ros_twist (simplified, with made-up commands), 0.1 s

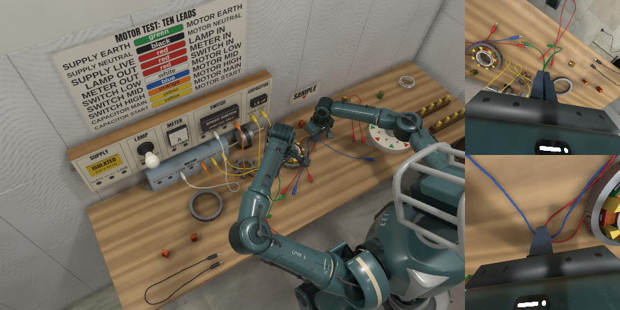R 608 -145 15, -1 -1 -100, 1 100 -1, 0. L 435 206 269, 0 0 -100, -28 96 0, 2. Base. Camera -38 629 1288, 49 -27 -83, -50 -87 -1

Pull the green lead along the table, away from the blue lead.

right_twist: {linear: {x: 0.000, y: 0.000, z: 0.000}, angular: {x: 0.00, y: 0.00, z: 0.00}}
right_gripper: {position: 0.000}
left_twist: {linear: {x: 0.022, y: -0.106, z: 0.086}, angular: {x: 0.05, y: -0.10, z: 0.00}}
left_gripper: {position: 0.000}
cmd_vel: {linear: {x: 0.000, y: 0.000}, angular: {z: 0.00}}
